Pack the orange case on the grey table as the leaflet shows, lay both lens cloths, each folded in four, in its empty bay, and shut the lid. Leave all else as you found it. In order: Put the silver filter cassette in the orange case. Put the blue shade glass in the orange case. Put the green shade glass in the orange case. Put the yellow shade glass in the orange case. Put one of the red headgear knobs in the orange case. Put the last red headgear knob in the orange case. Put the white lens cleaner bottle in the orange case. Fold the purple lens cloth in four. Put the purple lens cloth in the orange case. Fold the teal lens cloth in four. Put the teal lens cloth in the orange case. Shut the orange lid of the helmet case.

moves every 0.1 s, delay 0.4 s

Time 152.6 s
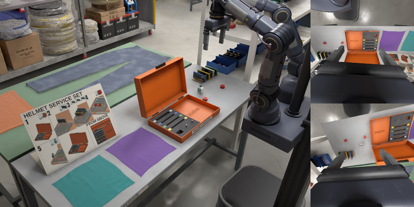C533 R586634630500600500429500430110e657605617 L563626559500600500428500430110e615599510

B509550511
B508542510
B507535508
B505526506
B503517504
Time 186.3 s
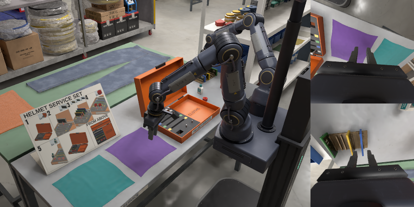C533 R580719700482597517430500429030e635621640 L496705491491599505454500411025e564598486

R500501500
R499510502
R498520503500499500500 L501499500
R496528505
R495530506
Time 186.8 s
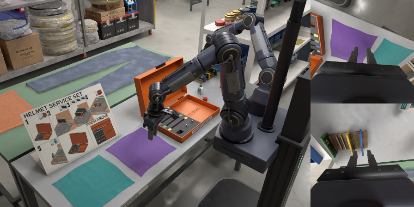C533 R580719700482597517430500429030e635621640 L496705491491599504455500411025e563599486

R496528505
R497522504
R499511501
R500503500
hold
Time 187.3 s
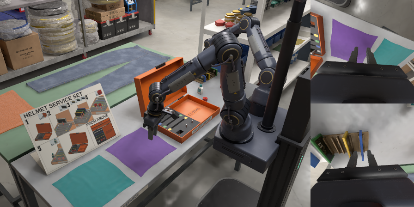C533 R578732702482597517430500428030e630630646 L496705491491599504455500411025e563599486

R501499499500500500470
hold
hold
R500499500
hold
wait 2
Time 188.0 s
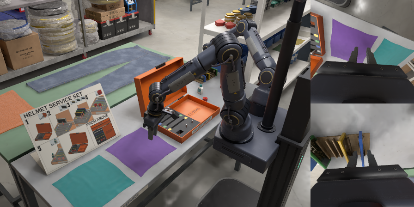C533 R577737703482597517430500428030e629632647 L496705491491599504455500411025e563599486

hold
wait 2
R501487499
R501474499
R501459497500499500500
R501454491500498500500
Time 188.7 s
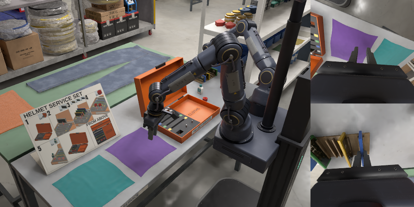C533 R577737703482597517430500428007e629632647 L496705491491599504455500411025e563599486

R501460476500493500500
R501473460500488500500
R501486449500484500500
R500496446499483500500
R498500444499483500500
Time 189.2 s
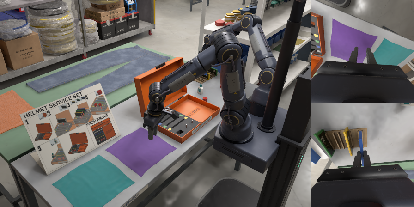C533 R577720701482597517432500426007e633623642 L496705491491599504455500411025e563598486

R495501445500483500500
R490501445500482500500
R485500448500482499500
R480500449499482499500
R477500449499482500500
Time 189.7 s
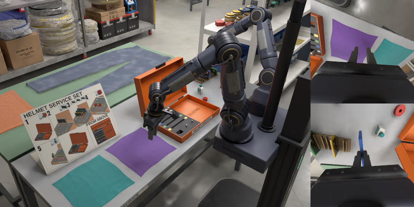C533 R576715673477597511457500410007e641611632 L496705491491600504455500411025e563599486

R476500452500482501500
R474500452500482500500
R472501453500483500500
R471500455500483500500
R470500455499483500500
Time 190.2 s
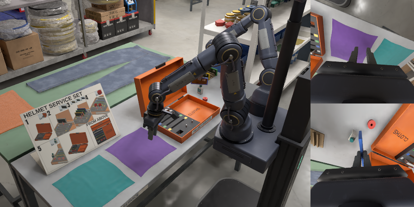C533 R567715645476597503489500401007e639608626 L496705491491599504455500411025e563599486

R469500455499483500500
R469500457500483501500
R467500456500483501500
R467500456500483500500
R468500457500483500500
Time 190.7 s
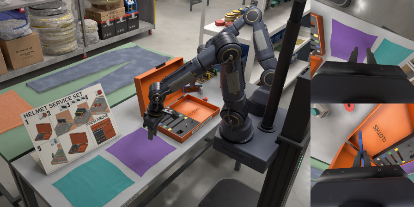C533 R551716620477597495521500402007e627610624 L496705491491599504455500411025e563599486

R468500457500483501500
R469500457500483501500
R469501457499483501500
R470503459499484500500
R475510466500487500500
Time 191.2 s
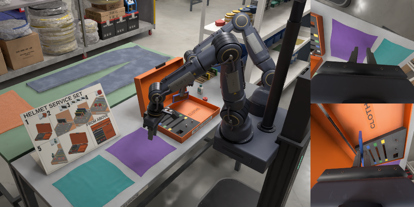C533 R531717595480597487554500416007e608617618 L496705491491599504455500411025e563599486

R482517475500490501500
R491522487500495501500
R498521496
R501513500
hold
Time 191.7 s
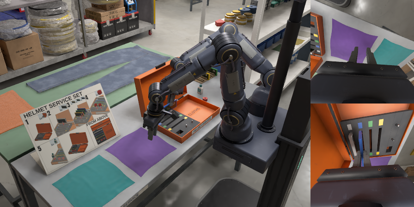C533 R517721575484597482574499433007e592629610 L496705491491599504455500411025e563598486

hold
R502499500
hold
hold
hold
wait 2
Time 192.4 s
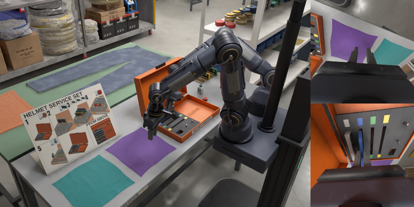C533 R516728573484597482575500434007e589632610 L496705491491599504455500411025e563598486

R502498501
hold
R501499501
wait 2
R502502499
R502506499500499500500
R501508499
R501508500
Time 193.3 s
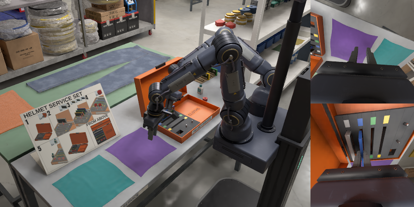C533 R516727574484597482575500434007e589632610 L496705491491600504455500411025e563598486

R502510500
R502512500
R501513500
R501513500
R501508500
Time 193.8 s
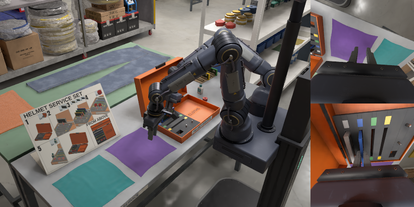C533 R516731573485597482576500435007e588633610 L496705491491600504455500411025e563598486

hold
hold
R502500500500500500513
hold
hold
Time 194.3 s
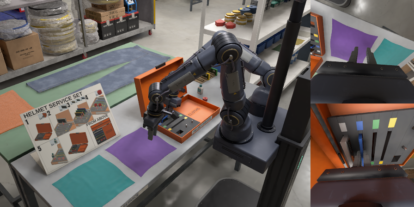C533 R516737573484597481576500435007e586637610 L496705491491599504455500411025e563598486

hold
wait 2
R501493500
R501481500
R504469505500502500500e512485506
R510461514500504500500
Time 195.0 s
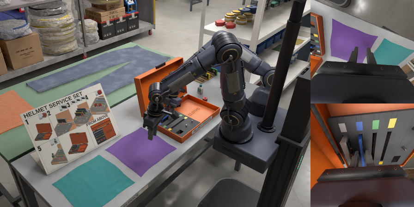C533 R516737573484597481576500435020e586637610 L496705491491600504455500411025e563599486

R517465526500508500503
R525479538500512500500
R530492545500514500500
R531497547500515500500
R532497548500515500500
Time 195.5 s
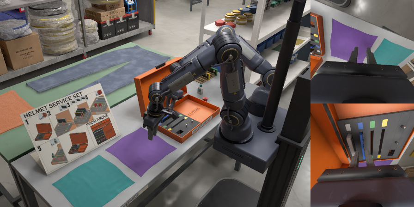C533 R519724577483597482573500431020e591630612 L496705491491599504455500411025e563598486

R531498547500515500500
R531498547500515500500
R531498546500515500500
R531498547500515499503
R532498548500515499500
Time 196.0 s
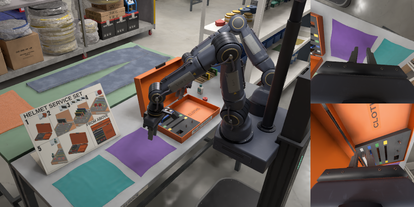C533 R534720602479597487552500415023e608619622 L496705491491600504455500411025e563598486

R531498547500514500504
R531497547500515500500
R531497548500515500505
R531498547500514500500
R531498548501515500500
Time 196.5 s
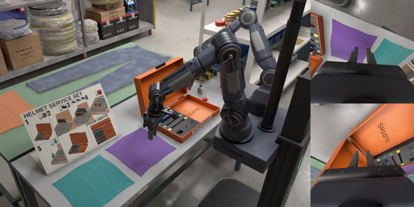C533 R550719627477597493526500404023e624614628 L496705491491600504455500411025e563598486

R531497549501515500500
R530497548500515500500
R530498548500515500500
R529497547500515500500
R530497548500515500500
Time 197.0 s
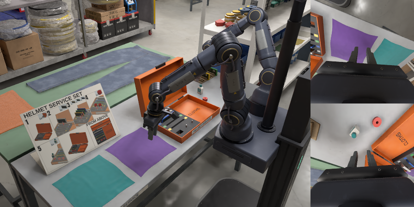C533 R565718653475597500499500400028e637612632 L496705491491599504455500411025e563598486

R529497548501515500503
R529497549501515500500
R528497548500515500500
R529497549500515500500
R528497548500514500500
